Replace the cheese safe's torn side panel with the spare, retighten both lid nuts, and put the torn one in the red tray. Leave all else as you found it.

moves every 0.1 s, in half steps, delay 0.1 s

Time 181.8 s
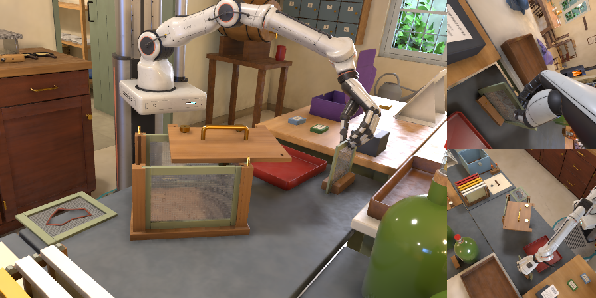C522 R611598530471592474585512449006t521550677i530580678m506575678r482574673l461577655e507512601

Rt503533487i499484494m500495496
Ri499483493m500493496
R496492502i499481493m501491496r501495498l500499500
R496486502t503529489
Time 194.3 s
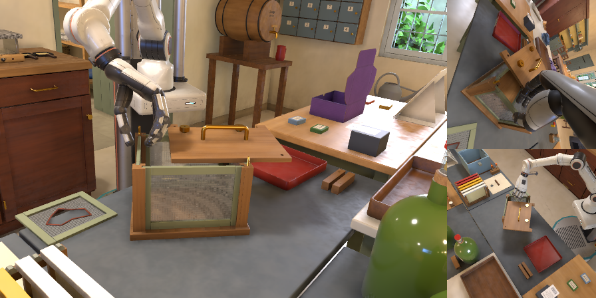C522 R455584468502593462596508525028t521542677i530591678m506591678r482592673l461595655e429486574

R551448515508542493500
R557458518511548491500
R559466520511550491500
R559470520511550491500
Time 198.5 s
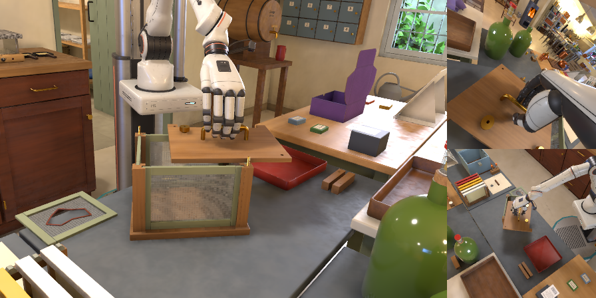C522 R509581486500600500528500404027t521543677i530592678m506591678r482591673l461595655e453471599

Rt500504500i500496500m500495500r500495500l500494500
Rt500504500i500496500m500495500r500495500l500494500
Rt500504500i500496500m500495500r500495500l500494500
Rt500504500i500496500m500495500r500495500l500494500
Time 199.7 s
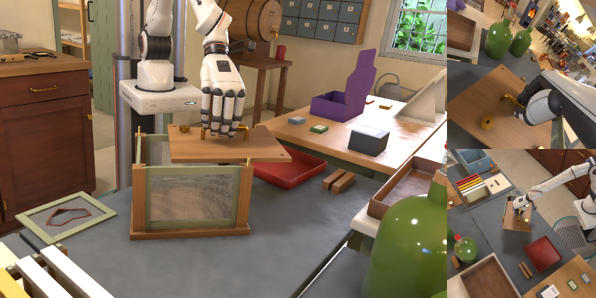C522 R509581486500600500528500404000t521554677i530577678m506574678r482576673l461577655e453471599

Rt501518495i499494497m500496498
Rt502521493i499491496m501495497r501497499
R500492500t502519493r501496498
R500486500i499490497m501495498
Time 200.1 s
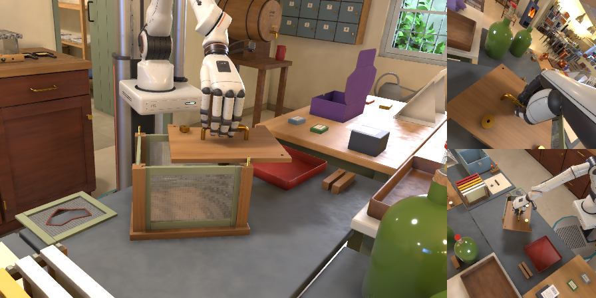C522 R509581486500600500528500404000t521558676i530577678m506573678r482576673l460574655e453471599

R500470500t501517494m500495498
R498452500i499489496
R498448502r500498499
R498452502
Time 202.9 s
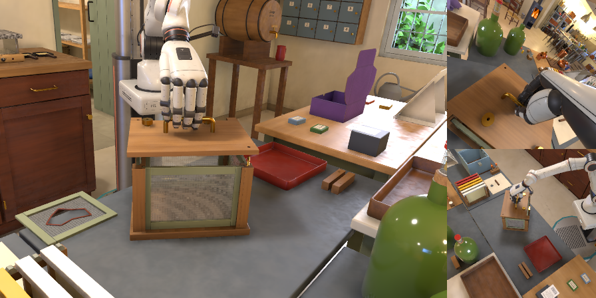C522 R486573473501600504533503406000t522559676i529578678m506572677r482575672l461574655e445472594

hold
hold
hold
R500494502
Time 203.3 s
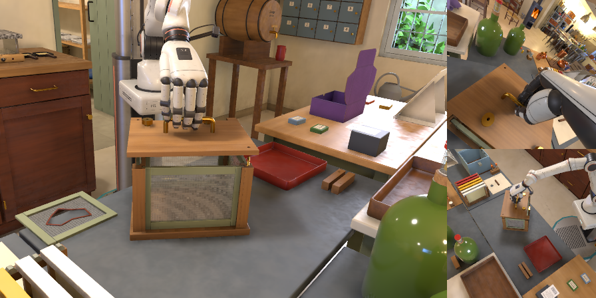C522 R486573473501600503533503406000t522559676i529578678m506572678r482575672l461574655e445472594

R500496502t499515495i500489496
R502500500
R502504500
R500508502
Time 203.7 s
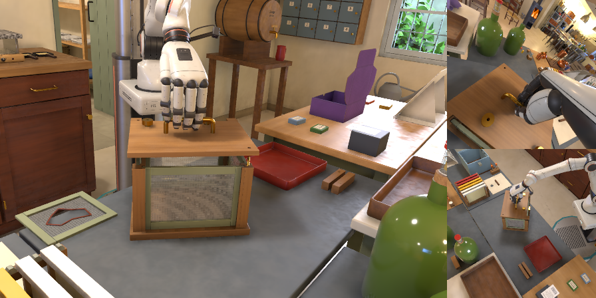C522 R486574473501600503533503406000t521559676i530577678m506572677r482575672l461574655e445473594

R498510504
R498512502
R500520502i499489496l501498499
R500524504
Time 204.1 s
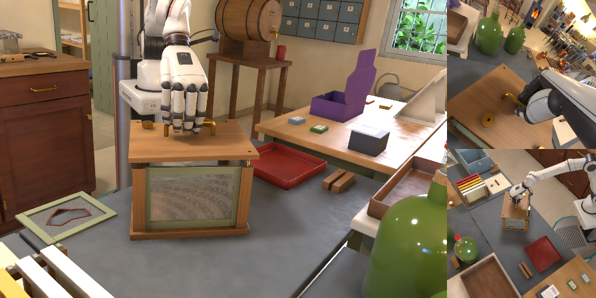C522 R486576473501600503533503406000t521560676i530576677m506571677r482575672l460574655e445473593

R500524506t503516494i499493497
R498524506l501499500
R498526506
R498524504502502500500
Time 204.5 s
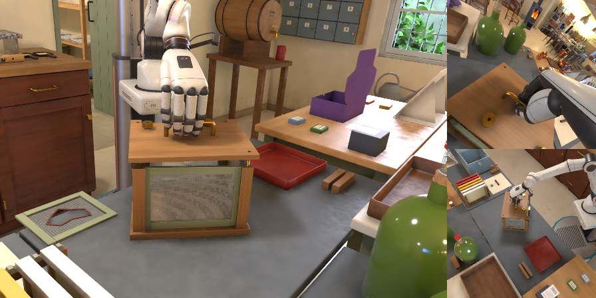C522 R486578473501600502533502406000t521562676i530575677m506571677r482573671l460574655e446473592

Rl501498499
R500524504
hold
R498520504
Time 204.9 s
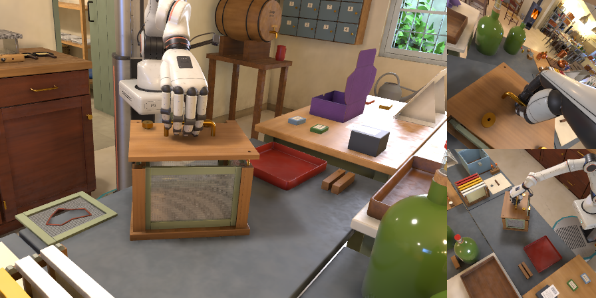C522 R486578473501600502533502406000t521562675i530575677m506571677r482573671l460574655e446474592

R498512504
R498504504
R500494504
R500488504
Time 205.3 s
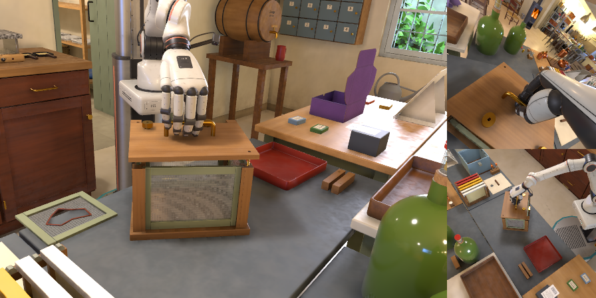C522 R486578473501600503533503406000t521562675i530575677m506571677r482573671l460574655e446473592

R498484502
R498484502
Rl501499500
hold
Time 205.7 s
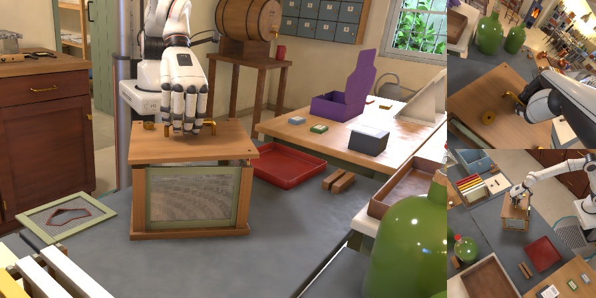C522 R486576473501600503532503405000t521562676i530576677m506571677r482574672l460574655e445473593

hold
hold
Rr501499500
hold
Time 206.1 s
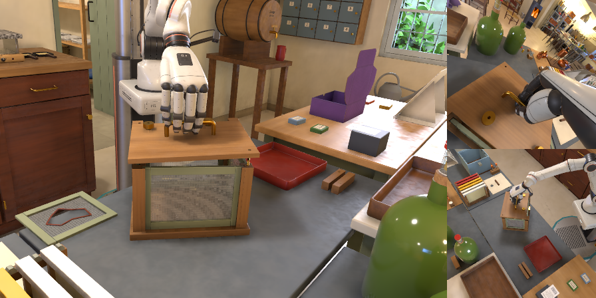C522 R486576473501600503532503405000t521562676i530576677m506571677r482574672l460574655e445473593

R502492502
Rr500498499
hold
hold
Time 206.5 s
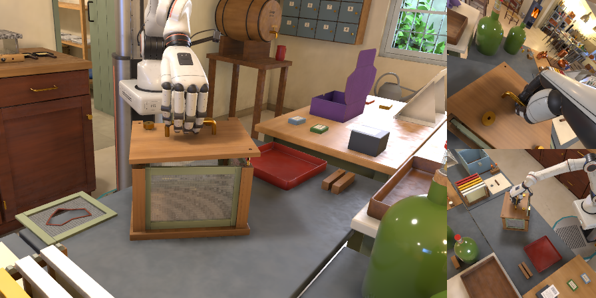C522 R486576473501600503532503405000t521561676i530576677m506571677r483574672l460574656e445473593

R498498502
R498500500
R498502500500502500500
R498500502
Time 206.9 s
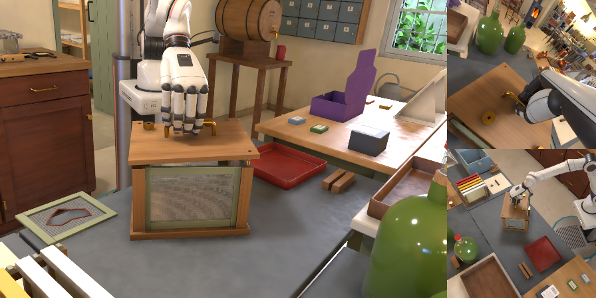C522 R486577473501600503532503405000t521562676i530576677m506571677r482574672l460574655e445473593

R498500504
R500500502500502500500
R500500502500500500500
R500498502
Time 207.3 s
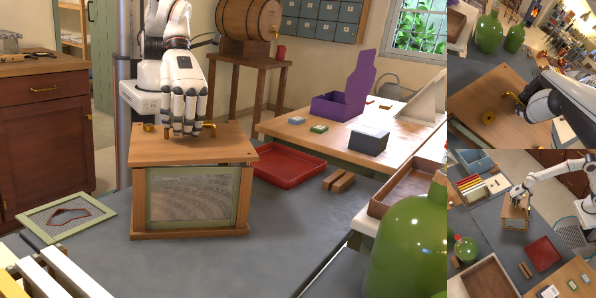C522 R486578473501600504532503405000t521562676i530576677m506571677r482574672l460574655e446473592

R498498502
R498498502
R500500502
R500500502
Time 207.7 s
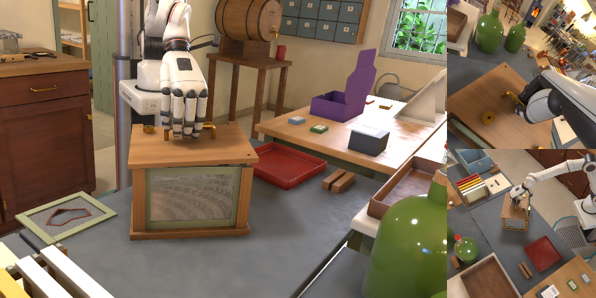C522 R486579473501600504532503405000t521562676i530576677m506571677r482574672l460574655e446474592

hold
hold
hold
R500496502498500500500
R500500502498500502500
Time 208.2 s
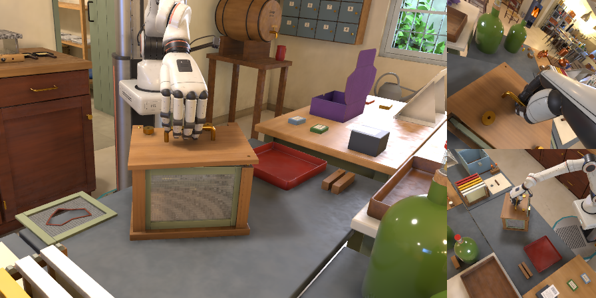C522 R486580473501600504532503405000t521562676i530576677m506571677r482574672l460574655e446474592

R502504502496500504500
R502506502496500506500
R500506504
R500504504498500504500
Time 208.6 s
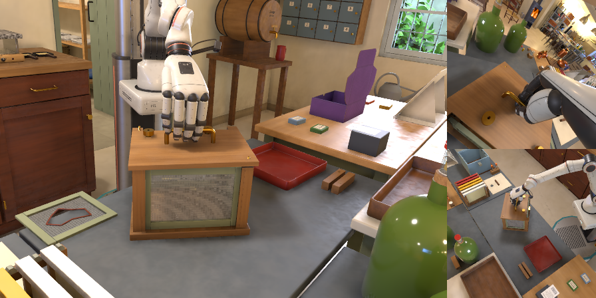C522 R486582473498600501532502405000t521562676i530576677m506571677r482574672l460574655e446474592

R500500502498502502500
hold
hold
R500502502t502512496i499494498m500498499
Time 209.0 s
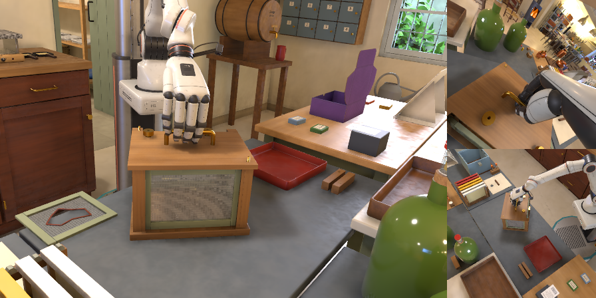C522 R486583473497600500532501405000t521562676i530576677m506571677r482573672l460574655e447474592

R500502502500500500500t501504499i500498500m500499500r500499500l500499500
Rt500499500i500501500m500501500r500501500l500501500
Rt500499500i500501500r500502500l500502500
Rt500498500i500502500m500502500r500503500l500502500
Rt500498500i500503500m500503500r500503500l500502500
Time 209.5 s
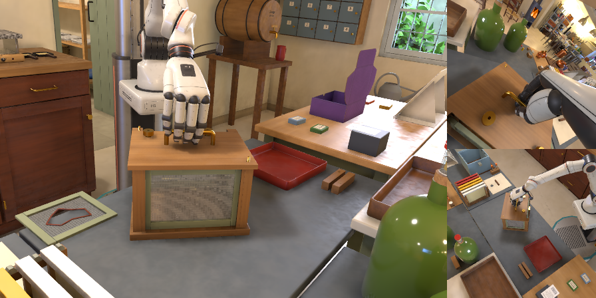C522 R487583473496600500532501405000t521560676i530577678m506572677r482574672l460575656e447474592

Rt500494500i500506500m500508500r500507500l500507500
R498498502t500487500i500512500m500514500r500512501l501517500
Rt500485501i500512501m500515501r500512501
Ri500507501r500510501l501509499
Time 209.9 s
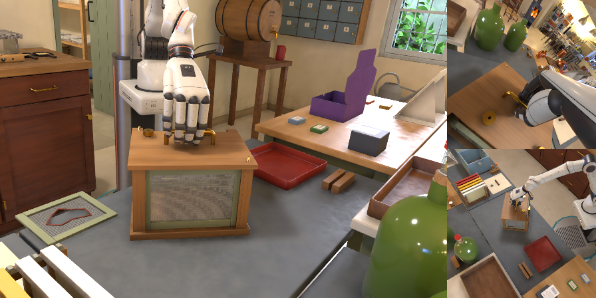C522 R486583473496600500532501405008t521553676i530584678m506581677r482582672l460584656e447474592

Ri500502500l501504499
hold
Rt500499500l500502500
hold
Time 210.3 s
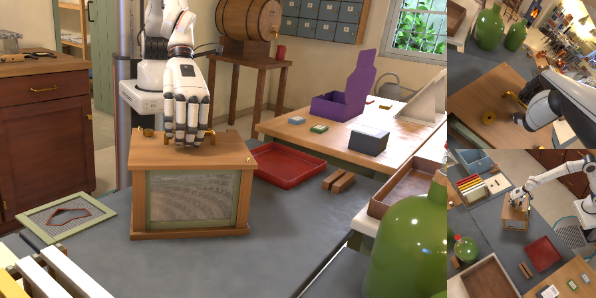C522 R486583473496600500532501405027t521543677i530591678m506591678r482592673l461594655e447474592

R498496502t500498500i500501500m500502500r500502500l500502500
R498488502t500493500i500506500m500507500r500506500l500506500
R500474502m500506500
R500454502
R500440502
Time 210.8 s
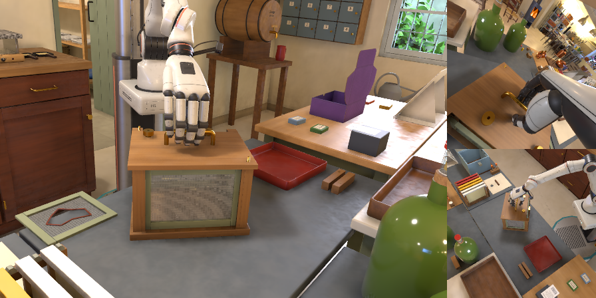C522 R486581473497600500532501405038t521537677i530596678m506596678r482597673l461600655e447473593

R500432502
R500432500
R500450502
R498468502
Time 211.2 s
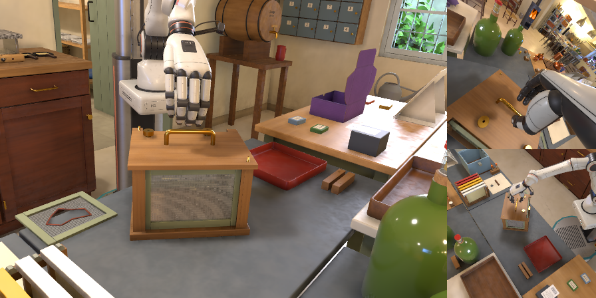C522 R486567473497600500532501405040t521536677i530597678m506597678r482598673l461600655e446471597

R500486502
hold
hold
R498498502
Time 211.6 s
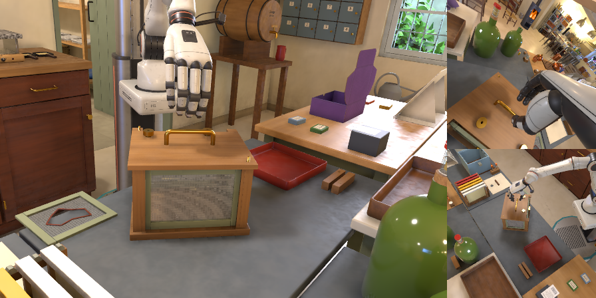C522 R486563473496600500532501405040t521536677i530597678m506597678r482598673l461600655e445471598

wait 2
B503499500
B510496500
B521491500
B532486500
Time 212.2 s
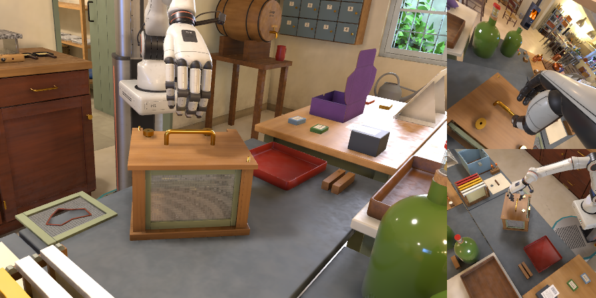C522 R487563472496600500532501405040t521536677i530597678m506597678r482598673l461600655e446470596

B542482500
B549479500
B555476500
B558475500
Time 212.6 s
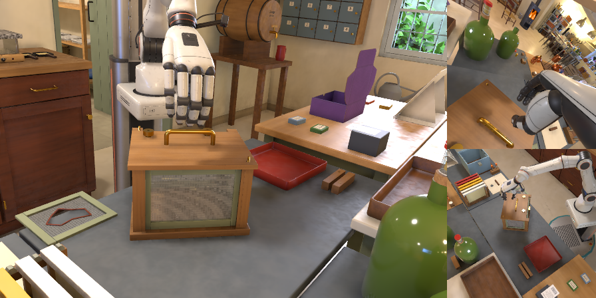C522 R489563453496600500532501405040t521536677i530597678m506597678r482598673l461600655e448470577

B559474499
B556476499
B553477500
B548479500
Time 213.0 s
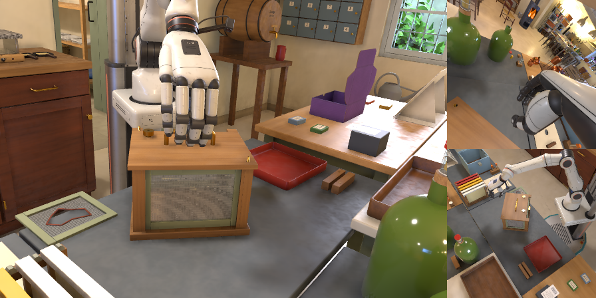C522 R491563425496600500532501405040t521536677i530597678m506597678r482598673l461600655e450471550

B541483500
B531487500
B520491500
hold
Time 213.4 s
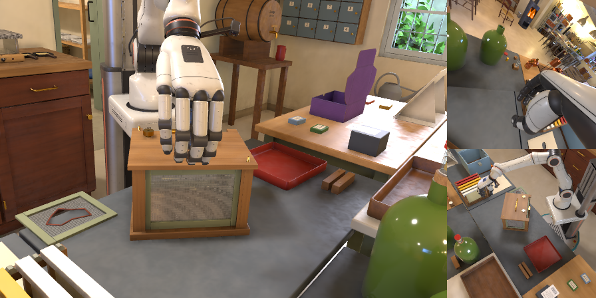C522 R494563405496600500532502405040t521536677i530597678m506597678r482598673l461600655e453470530

hold
hold
hold
hold
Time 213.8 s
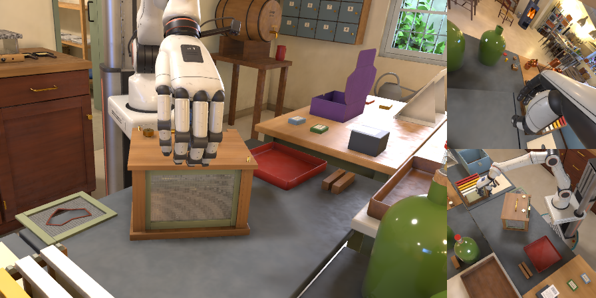C522 R493563404496600500532501405040t521536677i530597678m506597678r482598673l461600655e453470528

hold
hold
R499492510500502500500
R499484520500504500500
